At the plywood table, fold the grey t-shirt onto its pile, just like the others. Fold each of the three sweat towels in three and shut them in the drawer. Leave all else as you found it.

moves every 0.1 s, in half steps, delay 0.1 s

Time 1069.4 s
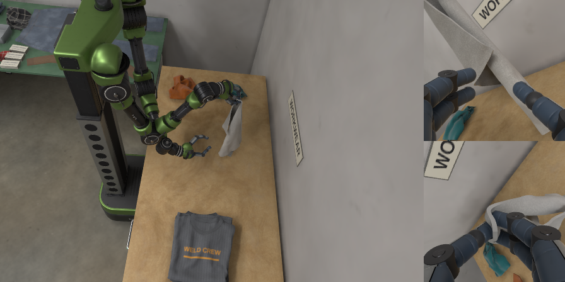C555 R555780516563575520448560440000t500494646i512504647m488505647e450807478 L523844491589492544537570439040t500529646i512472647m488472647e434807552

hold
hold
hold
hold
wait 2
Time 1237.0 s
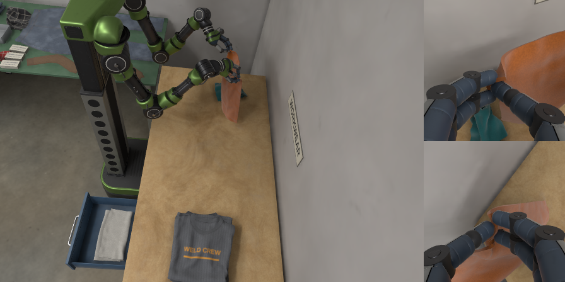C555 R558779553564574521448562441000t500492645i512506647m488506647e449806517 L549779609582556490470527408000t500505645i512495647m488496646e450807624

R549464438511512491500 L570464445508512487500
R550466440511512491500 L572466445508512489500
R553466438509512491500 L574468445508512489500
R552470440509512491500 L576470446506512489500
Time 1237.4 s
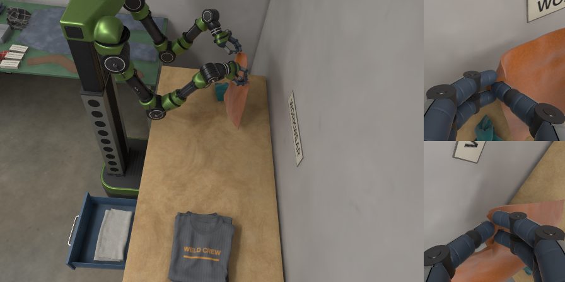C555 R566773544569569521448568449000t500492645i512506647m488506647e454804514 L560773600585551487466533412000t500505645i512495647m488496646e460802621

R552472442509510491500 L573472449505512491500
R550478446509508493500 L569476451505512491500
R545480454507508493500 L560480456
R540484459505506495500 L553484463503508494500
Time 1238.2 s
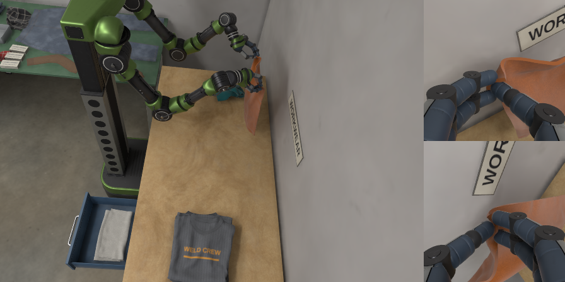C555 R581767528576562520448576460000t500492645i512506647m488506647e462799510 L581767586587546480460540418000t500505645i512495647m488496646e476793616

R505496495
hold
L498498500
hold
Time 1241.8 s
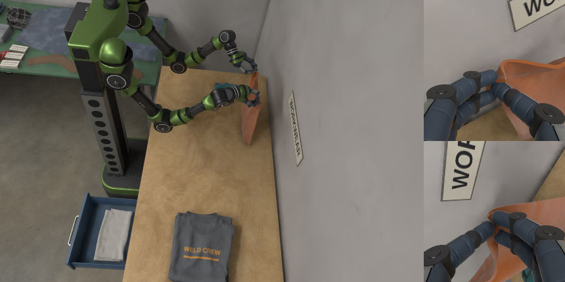C555 R583792527576562520449576461000t500492645i512506647m488506647e463824509 L584792585587545479460540418000t500505645i512495647m488496646e477817616

hold
hold
L498500500
hold
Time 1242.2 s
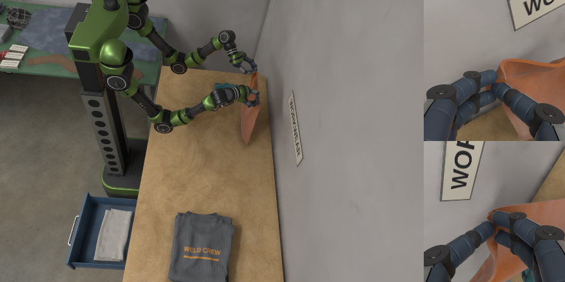C555 R583792527576562520449576461000t500492645i512506647m488506647e463825509 L584793585587545479460541418000t500505645i512495647m488496646e477817616

R496502499 L498502500
R494504499 L494504501
R488512498500500502500 L488512502
R480518497 L479520503500498502500
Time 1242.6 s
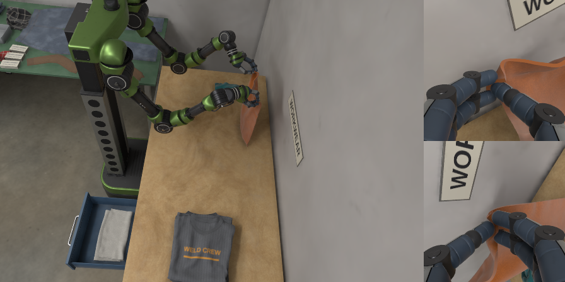C555 R583793527576562520449576461000t500492645i512506647m488506647e463825509 L584793585587545479460540418000t500505645i512495647m488496646e477818615

R472530496499500506500 L473532504499498504500
R466540495499500506500 L465540505497496506500
R458552494499500508500 L459550507497496506500
R452558496497500510500 L451558507497496508500
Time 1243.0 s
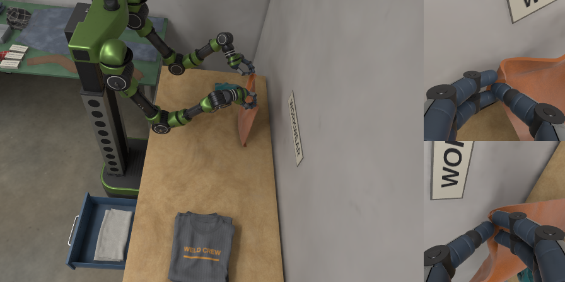C555 R579797527575564520447575461000t500492645i512506647m488506647e459827509 L580798585586546480460539417000t500505645i512495647m488496646e473821616

R446562495496502512500 L447562507497496508500
R444564496496502512500 L443562506497496508500
R442562498498502512500 L441562506497496510500
R440562498498502512500 L441562504497496510500
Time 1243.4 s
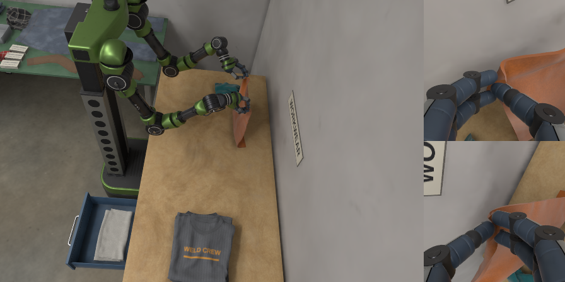C555 R572807526571568518442571460000t500492645i512506647m488506647e451831509 L572807586585549481460536416000t500505645i512495647m488496646e464827617

R439560500498500512500 L439562504496494512500
R437560500498500512500 L437562502496494512500
R437560500498500512500 L435560501496494512500
R436560499498502514500 L435558503496496512500
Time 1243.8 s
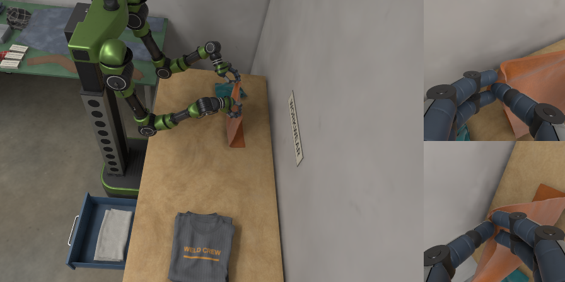C555 R562817525567572518438567459000t500492645i512506647m488506647e441835509 L563818587582554483461532414000t500505645i512495647m488496646e453832617

R434560499498502514500 L435558503496496514500
R433558501498502514500 L435558503498496514500
R433558501498500514500 L433558501498494514500
R433556501496500512500 L431556501498494514500
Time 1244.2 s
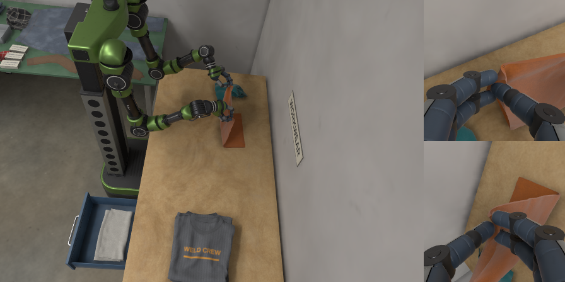C555 R552827525561577516433562459000t500492645i512506647m488506647e430837509 L553827587579559483461528412000t500505645i512495647m488496646e442835618

R431556501496500512500 L431556501498494516500
R431554501498502512500 L431554503498496516500
R431554501498502514500 L431554503498496516500
R431554501498502514500 L431554503498496514500
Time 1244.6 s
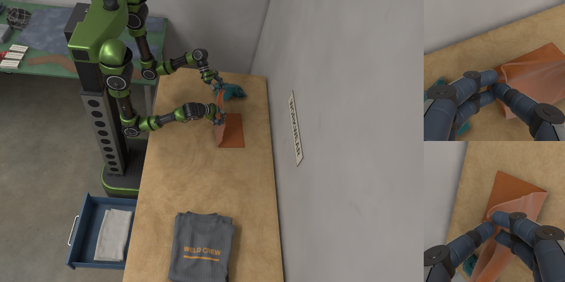C555 R541837525556581515429557459000t500492645i512506647m488506647e419838509 L542837587574565485461523411000t500505645i512495647m488496646e431837619

R431554501498500514500 L431554503498494514500
R431554501498500512500 L431554503498494514500
R429554501498502512500 L431552503498494514500
R429552501498502512500 L431552501498496514500
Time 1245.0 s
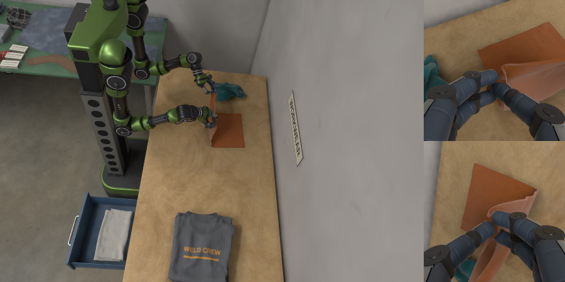C555 R530846525550586514424551459000t500492645i512506647m488506647e408838509 L531846588569571486462519409000t500505645i512495647m488496646e420838620

R429550501498502514500 L429552501498496514500
R431550501498502514500 L429552501498496514500
R429552501498502514500t500514494 L429550503498494514500
R429552501498500512500 L429550503498494512500
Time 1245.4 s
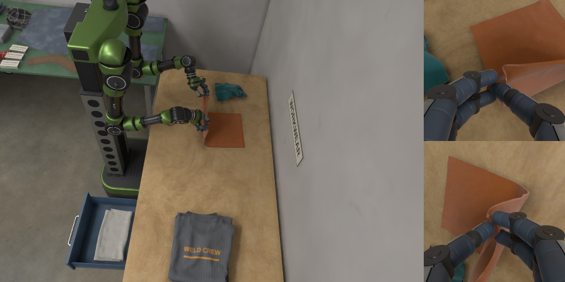C555 R519854525544589512421545459000t500492645i512506647m488506647e397837509 L520855588564576487463516408000t500505645i512495647m488496646e409838621

R427550500498500512500 L429550503498494512500
R427550500498500512500 L427550502498494512500
R427548502498502512500 L427550502498496514500
R427548502498502514500 L427548502498496514500
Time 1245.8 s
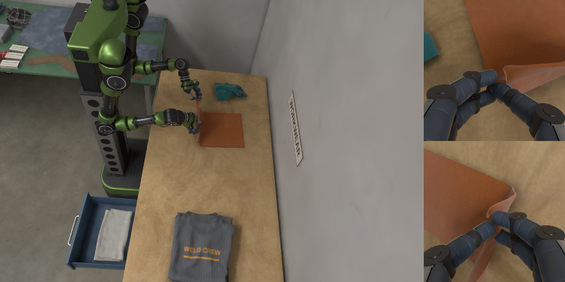C555 R507863525538592511418539459000t500492645i512506647m488506647e387834508 L508863588559580488465512407000t500505645i512495647m488496646e398836623

R427548502498502514500 L427548502498496514500
R429548501496502514500 L427546502498494512500
R431546501496502512500 L431544501498496512500
R436540499499502510500 L435540501498496512500
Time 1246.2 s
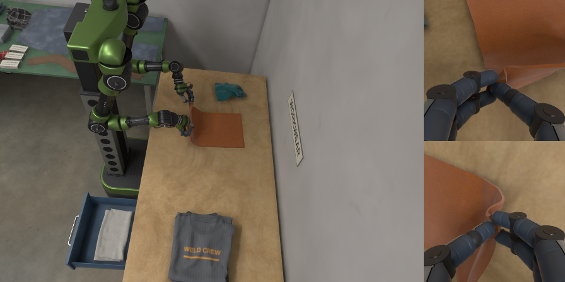C555 R496871526531595510415532459000t500492645i512506647m488506647e378830507 L496871588553584489467509406000t500505645i512495647m488496646e388833625

R445534501499500510500 L445534501499496510500
R456528500499500508500 L455528502499498508500
R468520500499500506500 L467522502499498506500
R478514499 L478514501
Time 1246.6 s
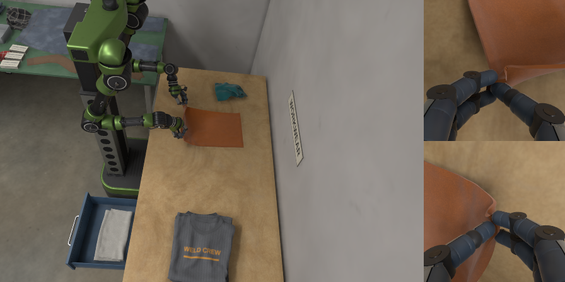C555 R486877526526596509413527459000t500492645i512506647m488506647e371827505 L487877589548587489469506405000t500505645i512495647m488496646e381830627

R486508500 L486508500
hold
hold
hold
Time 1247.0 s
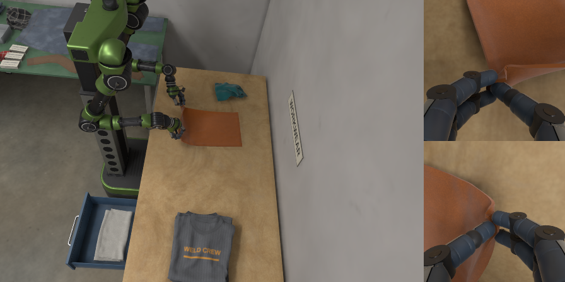C555 R483879526525597508412526459000t500492645i512506647m488506647e368826504 L484879589547588489469505405000t500505645i512495647m488496646e379829628

hold
hold
hold
R502502498 L502502500
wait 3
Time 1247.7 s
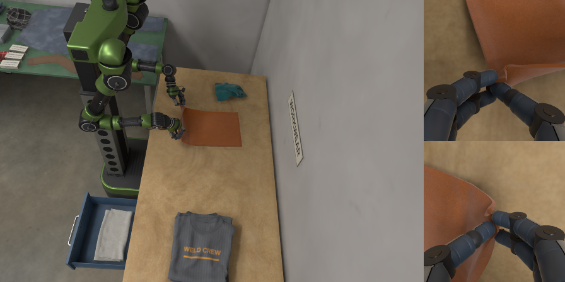C555 R483879525525597508412526460000t500492645i512506647m488506647e369826505 L484879589547588489469505405000t500505645i512495647m488496646e379829627

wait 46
R504496501500500502500 L504498501500500502500
R508494499499498504500 L508494501
R518490500501498506500 L516490502499498506500
R528488500501496508500 L522486503497498508500
R540482501502494512500 L532482502495496509500
